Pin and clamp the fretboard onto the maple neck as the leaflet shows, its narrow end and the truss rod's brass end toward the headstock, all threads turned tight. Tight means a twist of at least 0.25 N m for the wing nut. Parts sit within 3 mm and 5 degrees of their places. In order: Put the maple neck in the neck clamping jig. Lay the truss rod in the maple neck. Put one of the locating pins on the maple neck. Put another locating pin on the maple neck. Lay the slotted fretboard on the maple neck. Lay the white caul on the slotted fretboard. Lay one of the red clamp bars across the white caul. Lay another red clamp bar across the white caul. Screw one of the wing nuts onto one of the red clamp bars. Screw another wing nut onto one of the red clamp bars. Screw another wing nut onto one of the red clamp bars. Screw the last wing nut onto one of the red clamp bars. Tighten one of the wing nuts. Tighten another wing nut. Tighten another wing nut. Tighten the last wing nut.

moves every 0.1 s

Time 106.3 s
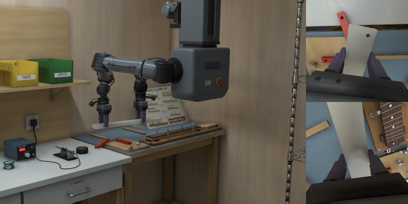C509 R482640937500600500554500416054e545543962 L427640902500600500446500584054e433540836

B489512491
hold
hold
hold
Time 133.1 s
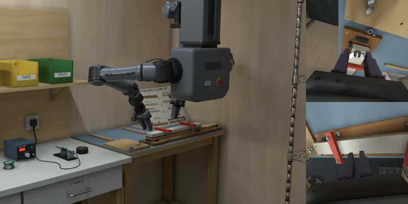C509 R533636946477594477567533567014e619544973 L494644904537585538425503566038e429556824

R458495460489500512500 L500483517522507484500
R457495460489500512500 L499489511515505489500e498510476
R458494460488500512500 L500495506507502494500
R459494460488500511500 L500499502
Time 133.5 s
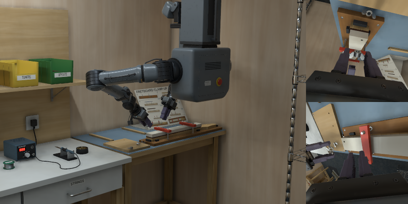C509 R516634930463585463560552560014e610549974 L494639908550571549429500571038e428561811

R461495463489500511500
R464495467491500510500e478514501
R473496475493500508500e482510500
R482497484495500506500e490507500
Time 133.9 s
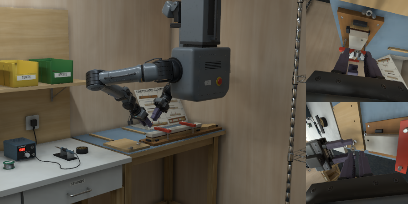C509 R500631914452572451551569551014e600555975 L494639908550571550429500571038e428560811

R492499493
R498500498
hold
hold
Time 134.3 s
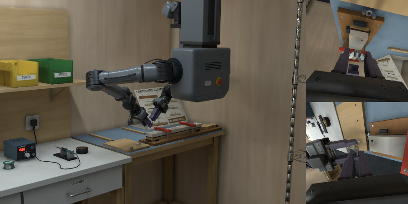C509 R499631913451571450550570550014e599556975 L494639908550571550429501571038e428561811

R496505497
R492510493499501499500
R491512491
R491512492
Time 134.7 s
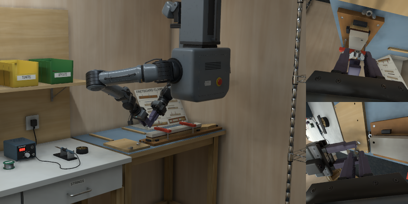C509 R496636910451571450551570549014e595558974 L494639908550571550429501571038e428561811

R492510493
R494507494
R498504498
R500502499
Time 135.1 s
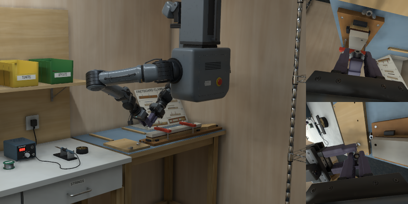C509 R494638908451571450551570549014e591561974 L494639908550571550429501571038e428561811

R500500500
R500500500500500500486
hold
R500500500
hold
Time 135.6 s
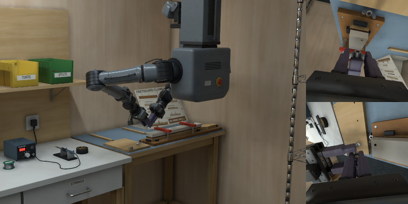C509 R494638908451571450551570549004e591561974 L494639908550571550429501571038e428561811

hold
L500500500501500500500
hold
hold
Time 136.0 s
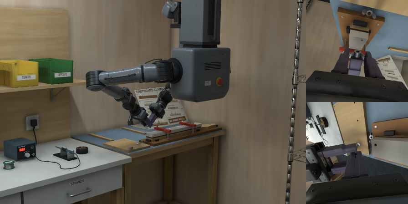C509 R494638908451571450551570549003e591561974 L494639908550571550429501571038e428561811

L500499500500500500510
L500499500500500500507
hold
L500500500
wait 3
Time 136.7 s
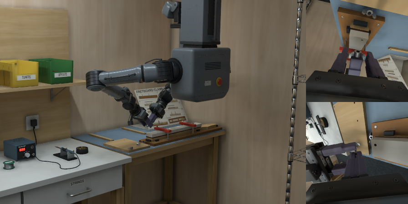C509 R494638908451571450551570549003e591561974 L494639908550571550429501571045e428561811

hold
L499499499
L495494496
L492490492500501501500
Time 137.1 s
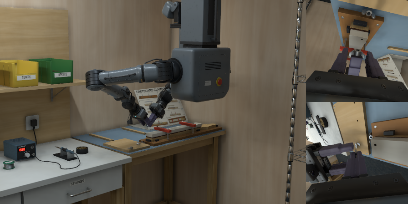C509 R494638908451571450551570549003e591561974 L493638907550571550429500571045e428560810

L492496490498506505500
R501500501500500499500 L494505489497512510500
R506499508502500498500 L493512485495520517500
R513498515503500497500 L490517479493527524503e504474537
